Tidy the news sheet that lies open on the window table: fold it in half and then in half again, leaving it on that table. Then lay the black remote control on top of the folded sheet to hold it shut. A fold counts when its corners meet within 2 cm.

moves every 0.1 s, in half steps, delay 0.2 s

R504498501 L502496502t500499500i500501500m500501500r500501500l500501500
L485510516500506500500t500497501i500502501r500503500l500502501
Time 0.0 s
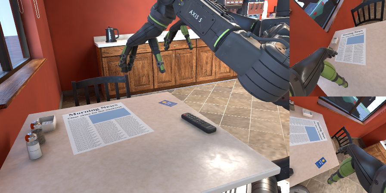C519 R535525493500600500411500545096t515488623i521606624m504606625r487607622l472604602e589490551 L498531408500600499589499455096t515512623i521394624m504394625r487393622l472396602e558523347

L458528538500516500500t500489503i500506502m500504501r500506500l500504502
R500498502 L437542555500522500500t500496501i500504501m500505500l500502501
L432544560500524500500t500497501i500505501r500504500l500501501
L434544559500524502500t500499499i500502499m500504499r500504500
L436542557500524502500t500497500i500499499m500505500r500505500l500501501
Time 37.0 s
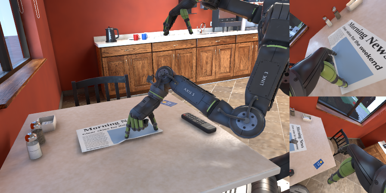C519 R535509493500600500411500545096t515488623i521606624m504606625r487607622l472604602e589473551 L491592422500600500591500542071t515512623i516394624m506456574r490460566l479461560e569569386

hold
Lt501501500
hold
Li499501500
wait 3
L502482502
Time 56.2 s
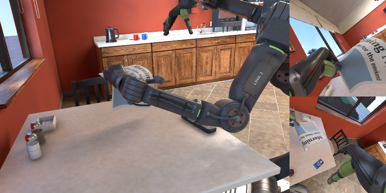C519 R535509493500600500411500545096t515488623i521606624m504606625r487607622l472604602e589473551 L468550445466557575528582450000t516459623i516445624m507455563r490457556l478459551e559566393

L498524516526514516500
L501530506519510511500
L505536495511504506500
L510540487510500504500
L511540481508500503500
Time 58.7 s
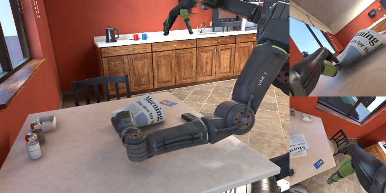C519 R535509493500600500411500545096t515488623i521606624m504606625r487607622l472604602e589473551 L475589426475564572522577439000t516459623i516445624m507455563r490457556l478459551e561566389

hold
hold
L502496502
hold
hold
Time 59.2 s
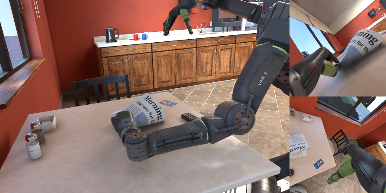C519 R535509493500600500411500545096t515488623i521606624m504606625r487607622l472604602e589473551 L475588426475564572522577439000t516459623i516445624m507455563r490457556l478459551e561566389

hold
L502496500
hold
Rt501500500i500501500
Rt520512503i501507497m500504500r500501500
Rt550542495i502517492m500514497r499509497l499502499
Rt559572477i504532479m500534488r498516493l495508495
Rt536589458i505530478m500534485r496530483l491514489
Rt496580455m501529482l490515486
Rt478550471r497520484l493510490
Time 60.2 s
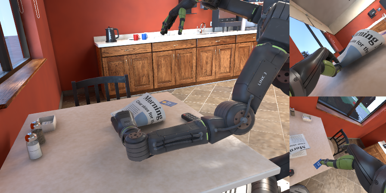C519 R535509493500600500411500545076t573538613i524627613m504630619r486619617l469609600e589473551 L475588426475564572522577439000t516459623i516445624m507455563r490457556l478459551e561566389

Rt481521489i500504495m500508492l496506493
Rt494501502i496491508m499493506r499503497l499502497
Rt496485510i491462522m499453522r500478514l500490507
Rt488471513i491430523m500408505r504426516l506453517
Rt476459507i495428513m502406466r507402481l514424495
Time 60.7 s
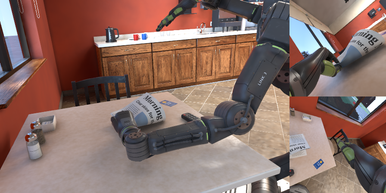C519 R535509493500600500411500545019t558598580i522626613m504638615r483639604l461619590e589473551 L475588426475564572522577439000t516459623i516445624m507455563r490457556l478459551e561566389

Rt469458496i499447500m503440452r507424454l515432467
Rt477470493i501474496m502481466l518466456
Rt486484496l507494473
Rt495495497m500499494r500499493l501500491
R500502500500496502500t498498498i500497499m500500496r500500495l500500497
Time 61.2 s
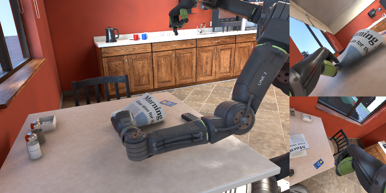C519 R535509493500600500411500545000t526549583i517552626m506544579r490540573l478539565e589473551 L475588426475564572522577439000t516459623i516445624m507455563r490457556l478459551e561566389

R487516492499486506500t498498499i499500500e505494505
R474530484498474512500t498498499i500500501e505502509
R469536479498468514500i500499500e500518512
R469538479498466514500e494536513
R469536481496466514500
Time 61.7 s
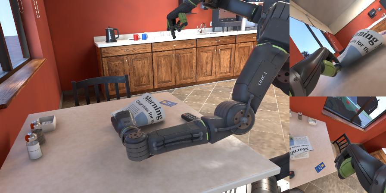C519 R530514489493600499405494530000t521545580i517549625m506544575r490540567l478539560e590475553 L475588426475564572522577439000t516459623i516445624m507455563r490457556l478459551e561566389

R469538481496468515500
R467538479498468516500
R467536479498466514500
R467536481498466514500
R469538481496468515500
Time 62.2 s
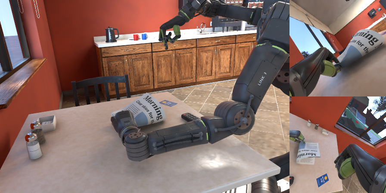C519 R521524484483598493401483503000t521545580i517548625m506544575r490540566l478539560e589484556 L475588427475564572522577439000t516459623i516445624m507455563r490457556l478459551e561566389

R469538481496468515500
R467536481498468514500
R467536481498468514500
R467536479496468515500
R467536481496468515500
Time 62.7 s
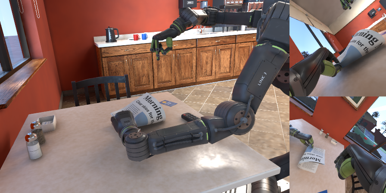C519 R509535477474595484409470471000t521545580i517548625m506544575r490540566l478539560e587497557 L475588426475564572522577439000t516459623i516445624m507455563r490457556l478459551e561566389

R467536481496466515500
R467536481498466514500
R468534483498470514500
R478522488498478512500
R489514494497486508500
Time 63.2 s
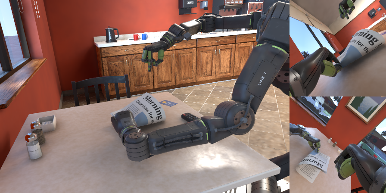C519 R500546471469591473426459447000t521545580i517548625m506544575r490540566l478539560e584503553 L475588426475564572522577439000t516459623i516445624m507455563r490457556l478459551e561566389

R493508495497490506500e490492486
R491514478497494506500e482450463
R490514474497494508500e474400431
R494508499499490506500e481376414
R495506521502492502500e490418434
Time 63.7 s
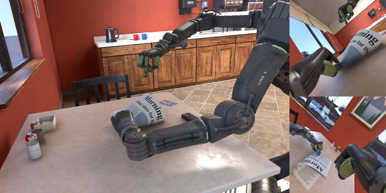C519 R496550467467588468434453441000t521545580i517548625m506544575r490540566l478539560e582499549 L475588427475564572522576439000t516459623i516445624m507455563r490457556l478459551e561566389

R498522514502494498500e491488468
R496538501e487538492
R497542495e490552502
R497540495e492548501
R499538494e495548503
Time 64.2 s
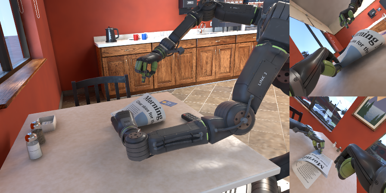C519 R494556468467588466438453438000t521545580i517548625m506544575r490540566l478539560e578486537 L475588427475564572522576439000t516459623i516445624m507455563r490457556l478459551e561566389

R501528496e494538499
hold
hold
hold
hold
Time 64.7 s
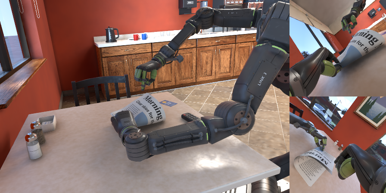C519 R493564467467588467438453438000t521545580i517548625m506544575r490540566l478539560e577496538 L475588426475564572522577439000t516459623i516445624m507455563r490457556l478459551e561566389

hold
R506496501
hold
R506496501
hold
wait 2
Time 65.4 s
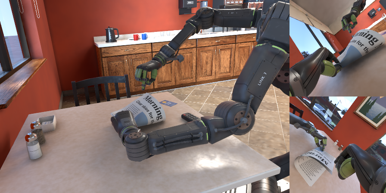C519 R494563467467588467438453438000t521545580i517548625m506544575r490540566l478539560e577496538 L475588426475564572522577439000t516459623i516445624m507455563r490457556l478459551e561566389

R505504493
R506510487
R508514485
R508512485502500500500e500528502
R508516489
R507522495
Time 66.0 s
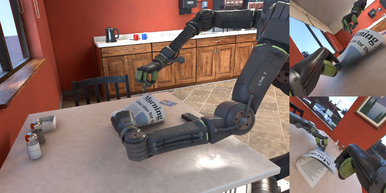C519 R494565465467588467438453438000t521545580i517548625m506544575r490540566l478539560e577499538 L475588426475564572522577439000t516459623i516445624m507455563r490457556l478459551e561566389

R510524500
R512522500
R512520500
R512520500
R514520502
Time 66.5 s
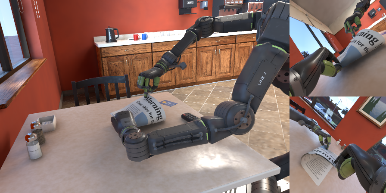C519 R496571463467589468437454437000t521545580i517548625m506544575r490540566l478539560e578507540 L475588426475564572522577439000t516459623i516445624m507455563r490457556l478459551e561566389

R514522502
R512522500
R512524498
R513526496
R513526496
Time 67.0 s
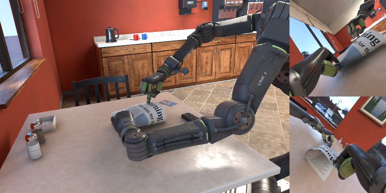C519 R499579463467589468437454437000t521545580i517548625m506544575r490540566l478539560e580517542 L475588426475564572522577439000t516459623i516445624m507455563r490457556l478459551e561566389

R510522498
R509518497
R509516497
R507514495500498502500
R506510499
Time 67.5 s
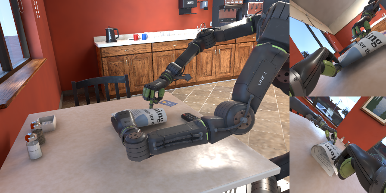C519 R501585463467589468437454438000t521545580i517548625m506544575r490540566l478539560e581523542 L475588426475564572522577439000t516459623i516445624m507455563r490457556l478459551e561566389

R504502499
hold
hold
R506498499
R510500498
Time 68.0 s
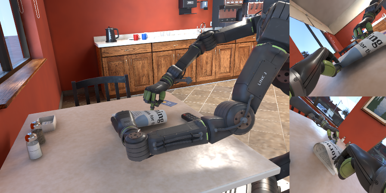C519 R501587462466588467438453437000t521545580i517548625m506544575r490540566l478539560e582525541 L475588426475564572522577439000t516459623i516445624m507455563r490457556l478459551e561566389

R513502496
R513502496
R510502498
R509504497
R509506495
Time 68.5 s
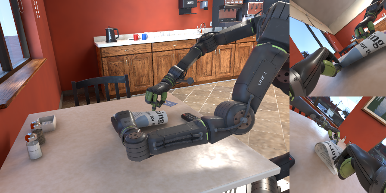C519 R503588461466588467438453437000t521545580i517548625m506544575r490540566l478539560e583528542 L475588426475564572522577439000t516459623i516445624m507455563r490457556l478459551e561566389

R509506497
R506502499
hold
hold
L504496501497500506500
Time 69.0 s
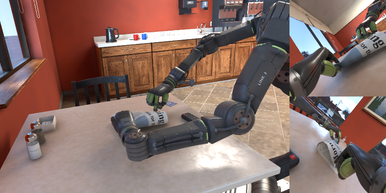C519 R504589461466588467438453437000t521545580i517548625m506544575r490540566l478539560e584530543 L475588426475564572522577439000t516459623i516445624m507455563r490457556l478459551e561566389

L504496501494498513500
L504498503491498517500
L504498503491500517500
L504496501491500517500
L504496501491500517500
L504498501494500515500
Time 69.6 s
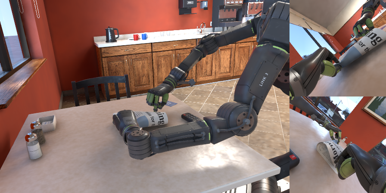C519 R504589460466588467438453437000t521545580i517548625m506544575r490540566l478539560e584530543 L475588427467565568513575435000t516459623i516445624m507455563r490457556l478459551e564568389

L504496503494500515500
hold
L504496503497500504500
hold
hold
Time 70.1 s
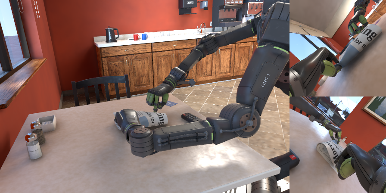C519 R504589460466588467438453437000t521545580i517548625m506544575r490540566l478539560e584530543 L475588427459564565505572431000t516459623i516445624m507455563r490457556l478459551e565569389

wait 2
R504502501498500500500 L502498500
R504506501
R502510502
R502508502
hold
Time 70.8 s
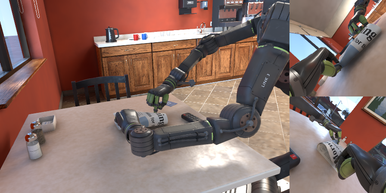C519 R505591460467588467438453437000t521545580i517548625m506544575r490540566l478539560e584531542 L475588427459565564504572431000t516459623i516445624m507455563r490457556l478459551e565569389

hold
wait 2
R502500500
R502502500
R502504500
R502504500
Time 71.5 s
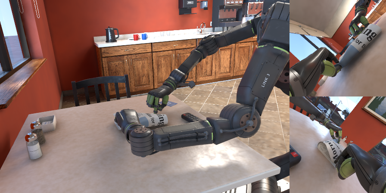C519 R504592461467588467438453437000t521545580i517548625m506544575r490540566l478539560e584532542 L475588427459565564504572431000t516459623i516445624m507455563r490457556l478459551e565569389

R502504500
R502504500500502498500
hold
hold
R502504500500500500500
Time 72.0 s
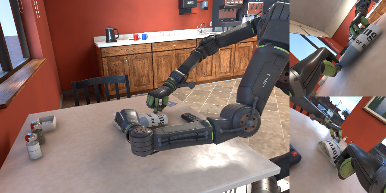C519 R504592460467588467437453438000t521545580i517548625m506544575r490540566l478539560e584532541 L475588427459565564504572431000t516459623i516445624m507455563r490457556l478459551e565568389

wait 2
L502494500t501486494i502514494r500501501l500500501
L502490500t500497498i501505498m500501504r500500503l501501503
Lt499510501i499492501m500503506r500504506l501502507
L505494497t499512502i499490502m499501510r500502508l500501505
R502506502 L509492481t499520502i498482502l500501503
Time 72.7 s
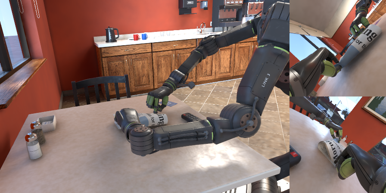C519 R504592460467588466437453438000t521545580i517548624m506544575r490540566l478539560e584532541 L475587427459565564504572431000t516460622i516445624m507456566r490458559l479460554e565568389

L516488462t500510501i499492501r500500504l500500502
L517482454t500510500i500491500m500500502
L515476458500498498500t500503500i500498500l500500502
L511468471496492487500t500509500i500491500m500500501r500500501
Ri500501500 L507456481490486476500t500504500i500496500
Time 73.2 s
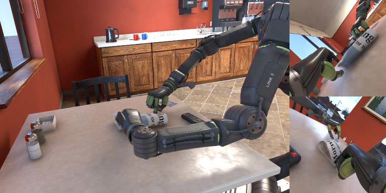C519 R504592460467588466438453438000t521545580i517548624m506544575r490540566l478539560e584532541 L478585419459565564505572431020t515478624i515429626m506457574r490460565l479461558e567568385

L506448489487482470500t500511500i500489500
L505444493487482468500t500504500i500496500l501500501
Ri500499500 L503444492487482470500t500512500i500489500e501474454
Ri500498500 L501446492488482472500
L503466496493488481500
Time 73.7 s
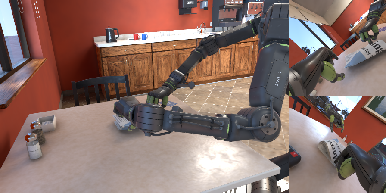C519 R504593460467588466437453438000t521545580i517548624m506544575r490540566l478539560e584532541 L480573414468579552530560426035t515488624i515419626m506456574r490460566l479461559e572566377

Ri500501500
hold
hold
Ri500499500
Ri500497499
